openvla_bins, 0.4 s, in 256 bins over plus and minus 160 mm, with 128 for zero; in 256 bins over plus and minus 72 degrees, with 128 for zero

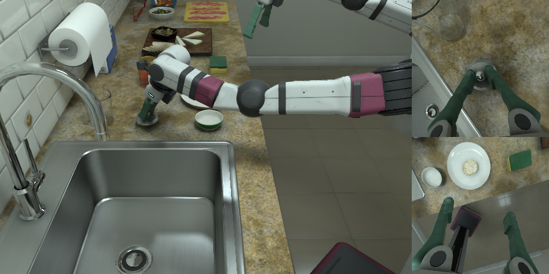R 150 -324 1084, -21 71 67, 51 -50 70, 100. L -174 -73 1078, -45 59 67, 41 -53 74, 19. Camera 1522, 0 -81 -58

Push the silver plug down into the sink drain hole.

128 128 128 128 128 128 255 127 149 64 128 119 121 30
